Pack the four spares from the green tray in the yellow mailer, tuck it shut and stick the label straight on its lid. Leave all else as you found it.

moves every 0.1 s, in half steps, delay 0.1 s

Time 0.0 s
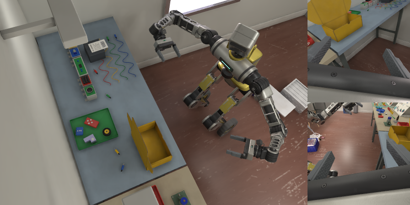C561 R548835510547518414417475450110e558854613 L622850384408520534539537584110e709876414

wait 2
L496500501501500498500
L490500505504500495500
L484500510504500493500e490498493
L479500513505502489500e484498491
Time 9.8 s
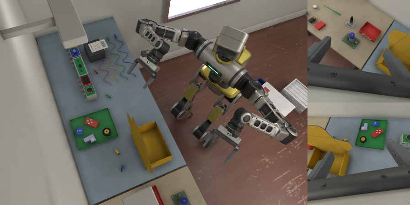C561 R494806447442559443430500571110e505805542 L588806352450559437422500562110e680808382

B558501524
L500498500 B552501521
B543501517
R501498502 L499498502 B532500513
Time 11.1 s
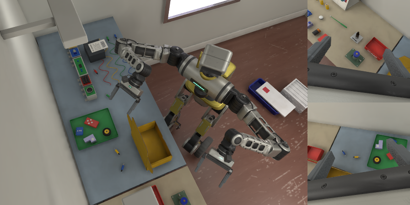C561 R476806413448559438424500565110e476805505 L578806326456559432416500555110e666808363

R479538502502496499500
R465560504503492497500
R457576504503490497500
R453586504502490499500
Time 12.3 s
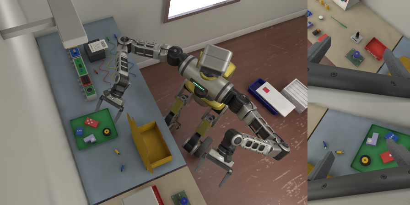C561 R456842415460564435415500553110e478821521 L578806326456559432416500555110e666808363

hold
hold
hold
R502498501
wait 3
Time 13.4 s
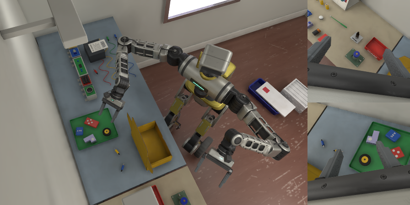C561 R456851415460564435415500552070e478823522 L578806326456559432416500555110e666808363

R497602497
R497598497
R498578499
R500552500
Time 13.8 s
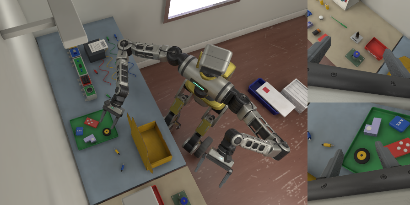C561 R455870414460564435415500552067e479828522 L578806326456559432416500555110e666808363

R500524500
R500508500
hold
hold
R497514491
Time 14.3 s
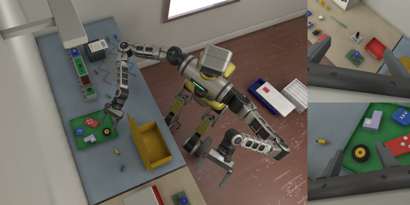C561 R455875414460564435415500552067e479831522 L578806326456559432416500555110e666808363

R493530483
R493538483e498510480
R495538490
R497532495498500499500
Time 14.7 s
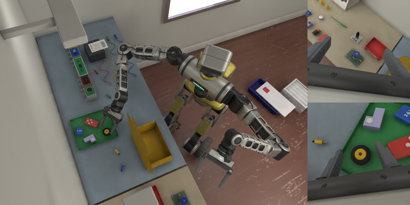C561 R454881411460564435414500552067e478833518 L578806326456559432416500555110e666807363

R500528500
R500516500
hold
hold
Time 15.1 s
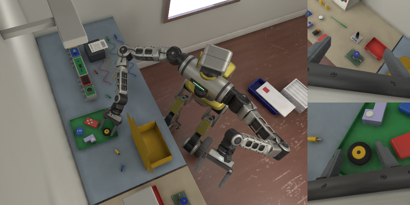C561 R454886411460564434415501552067e479835517 L578806326456559432416500555110e666808363

R500500500500500500497
hold
hold
R500500500500500500497
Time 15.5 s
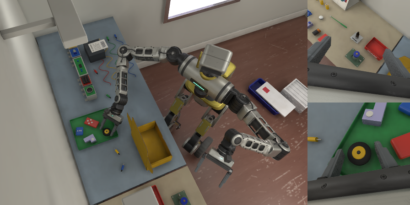C561 R454886411460564434415501552064e479835517 L578806326456559432416500555110e666808363

hold
R500500500500500500497
hold
R500500500500500500497
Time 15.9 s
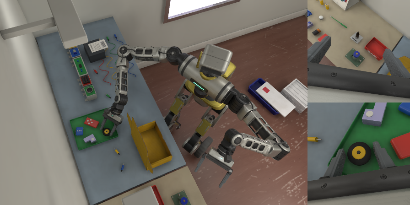C561 R454886411460564434415501552058e479835517 L578806326456559432416500555110e666808363

hold
R500500500500500500497
hold
R500500500500500500497
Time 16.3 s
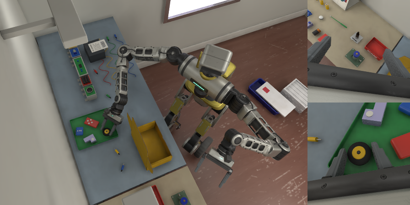C561 R454886411460564434415501552052e479835517 L578806326456559432416500555110e666808363

hold
R500500500500500500497
hold
R500500500500500500497
R500498500500500500497
R500486500
R500474500500500500497
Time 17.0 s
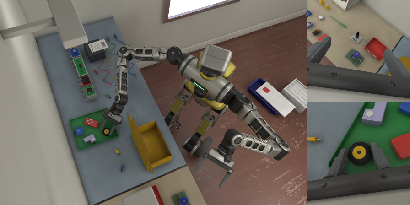C561 R454886411460564434415501552049e479835517 L578806326456559432416500555110e666808363

R499462502
R499456502
R500460500
R501472498
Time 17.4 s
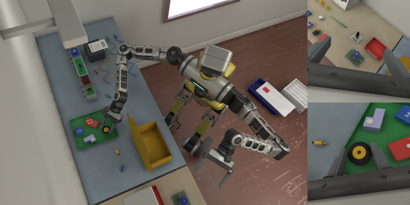C561 R453877411460564434415501552049e478832519 L578806326456559432416500555110e666808363

R500486500
hold
R500500500
hold
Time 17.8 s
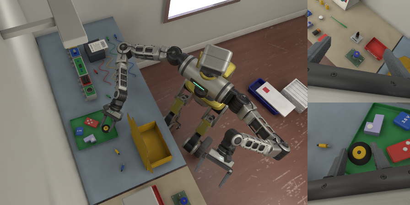C561 R454875411460564434415501552049e478831519 L578806326456559432416500555110e666808363

hold
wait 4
R511492518505502497500
R523482541507504496500
R538470562511506493500
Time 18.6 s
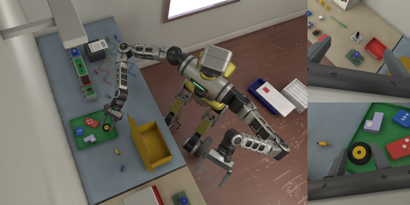C561 R455873413461566436415500553049e478831520 L578806326456559432416500555110e666808363

R550466576516508490500
R562462578518510489500
R573460568517512486500e508468530
R587464552517516486500
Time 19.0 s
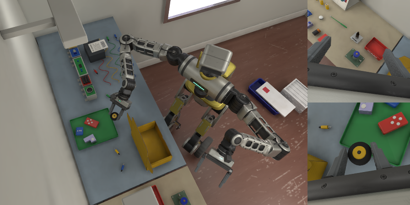C561 R467866429462575446419501558049e481825530 L578806326456559432416500555110e666808363

R598468530517520486500
R601476499514520488500
R598482474511520491500
R592488451508518494500
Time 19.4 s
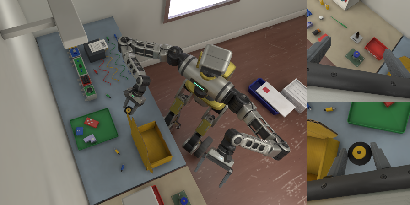C561 R490859432462584461429501571049e477823516 L578806326456559432416500555110e666808363

R585490434502516499500
R576494423499514502500e511492349
R569496417497514503500e524464359
R563496411496512505500e537448371
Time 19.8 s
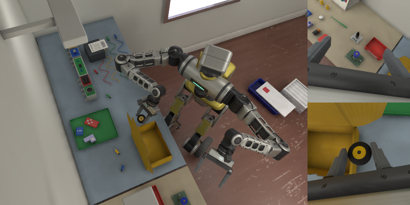C561 R507858415458584466438500578049e478820483 L578806326456559432416500555110e666808362

R556496406496508507500e548446385
R551496403493506508500e554458397
R546500403493504510500e563478404
R534516410493504508500
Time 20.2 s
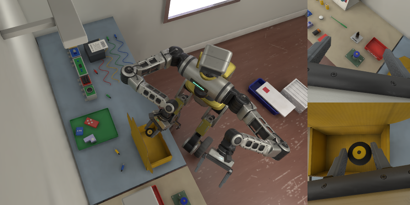C561 R516857397451580466442499582049e486812464 L578806326456559432416500555110e666808362

R518536422494502506500
R497554447
R484566470498500501500
R477574480
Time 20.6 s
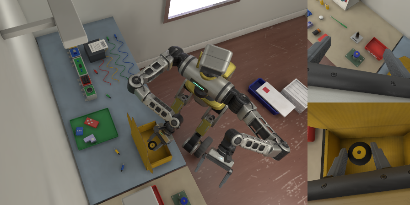C561 R519865383447577465444499583049e495815451 L578806326456559432416500555110e666808363

R476572482
R477564485
R481554488
R486542491
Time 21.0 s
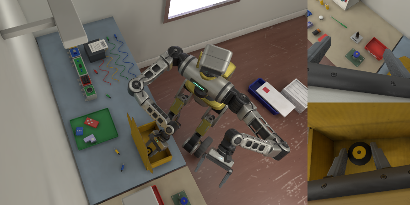C561 R513881379446577465444499583049e496825451 L578806326456559432416500555110e666808363

R489530495
R495516496
R498504499500500500511
R500500500
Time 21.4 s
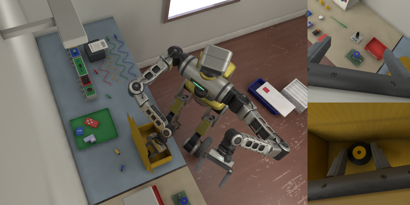C561 R512886378447577464444499583060e496827451 L578806326456559432416500555110e666808363

hold
hold
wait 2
R507478504
R515454511
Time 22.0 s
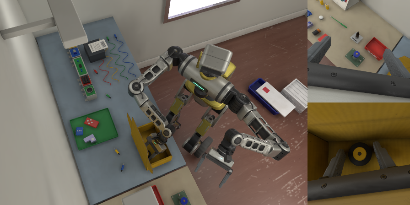C561 R512884378446577465444499583060e496826451 L578806326456559432416500555110e666808363

R526428516e496460501
R531412522e496450499
R532402526e498448501
R526404531500500500503e496446507
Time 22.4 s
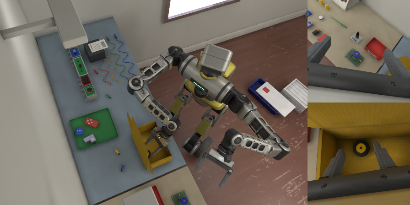C561 R518869382447577464444500583060e495819451 L578806326456559432416500555110e666807363

R503410545498502501500e485446523
R479422563499504502500e471436546
R461430574499504502500e466422565
R453438580499506502503e463430579
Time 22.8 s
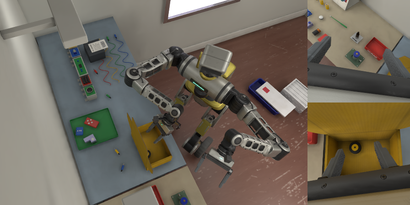C561 R517850393445576464445500584063e492806457 L578806326456559432416500555110e666808363

R444444579499508502500e463448587
R439446576501508502500e469450593
R433448574501508502500e474460599
R428454570499510502500e474482599
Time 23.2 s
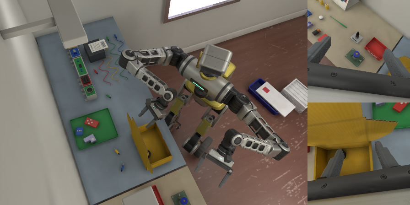C561 R503836412442574467450500586066e484791481 L578806326455559432416500555110e666808363

R418464563499512504500e475500595
R406472553499512504500
R398490538499514504500
R395508522498516506500
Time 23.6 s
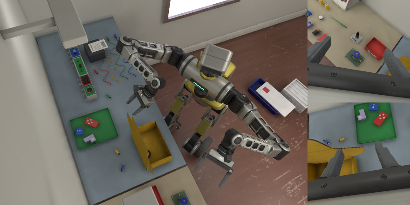C561 R484830424438573471458500591066e479794500 L578806326455559432416500555110e666807363

R396526506498516506500
R399538494498514506500
R404550487498514506500
R408556480498514506500e495524490
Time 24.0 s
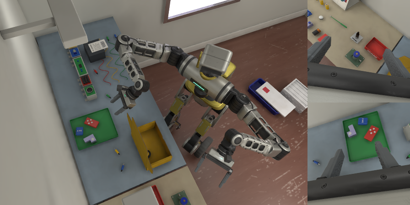C561 R462838424432570478468499595066e477801505 L578806326456559432416500555110e666807363

R411562477499514504500e496522480
R414564474499512504500e495526475
R416566474498512506500e496528465
R418568473496512505500
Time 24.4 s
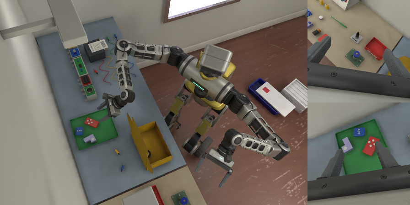C561 R445850420429568484477499597066e476805502 L578806326456559432416500555110e666808363

R420570474497510503500
R422570474499510504500
R424568475499510504500
R430564476497510503500
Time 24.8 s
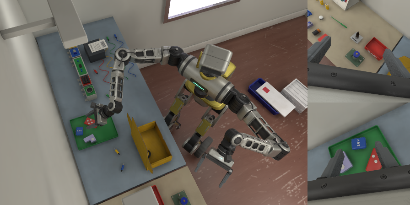C561 R425866415425566490486499599066e476814490 L578806326456559432416500555110e666808363

R447552482497508503500
R465536485498506501500
R484518491
hold
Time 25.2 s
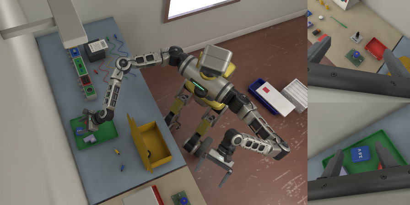C561 R416874413424565493491500600066e478819484 L578806326456559432416500555110e666808363

R501500498
hold
R499502498
R492516498499500502500
R486530498
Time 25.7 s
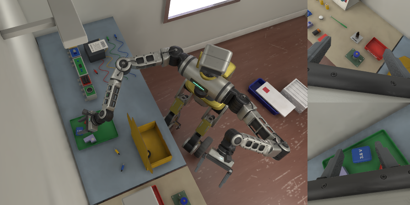C561 R416875413424565493491500600066e478820483 L578806326456559432416500555110e666808363

R486538498
R492538498
R496534499
R498528499
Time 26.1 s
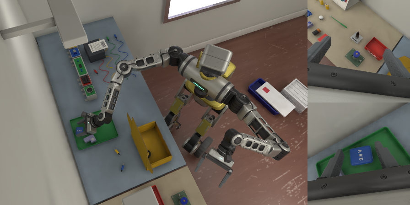C561 R413883412423564493491500600066e479825480 L578806326456559432416500555110e666808363

R500514500
hold
R500500500
R500500500500500500497
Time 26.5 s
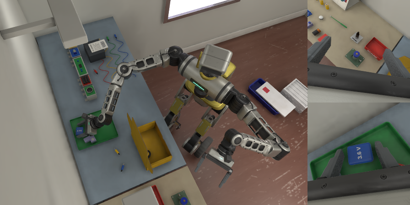C561 R413886412423564493491500600066e479826479 L578806326456559432416500555110e666808363

hold
R500500500
R500500500500500500497
hold
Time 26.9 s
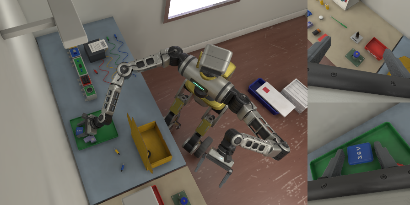C561 R413886412423564493491500600060e479826479 L578806326456559432416500555110e666808363

R500500500500500500497
hold
R500500500500500500497
hold
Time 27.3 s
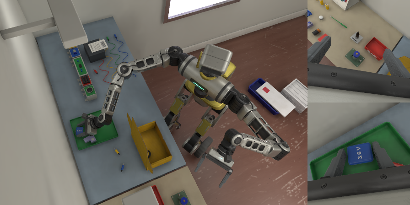C561 R413886412423564493491500600054e479826479 L578806326456559432416500555110e666808363

R500500500500500500497
hold
R500500500500500500497
hold
R500500500500500500497
R500498500
R500488500500500500497
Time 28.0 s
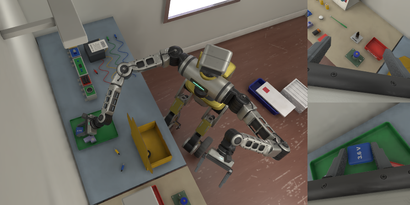C561 R413886412423564493491500600051e479826479 L578806326456559432416500555110e666808363

R500474500e496480499
R500460500
R499454502
R499460502
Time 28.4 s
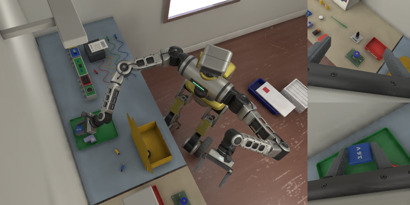C561 R413880412423564493491500600051e479822480 L578806326456559432416500555110e666808363

R499472502
R500486500
hold
hold
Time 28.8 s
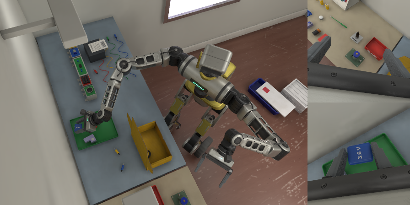C561 R413875412423564493491500600051e478820482 L578806326456559432416500555110e666808363

R516486503
R536468507502498501500
R553450512500496500500
R567440514500496500500
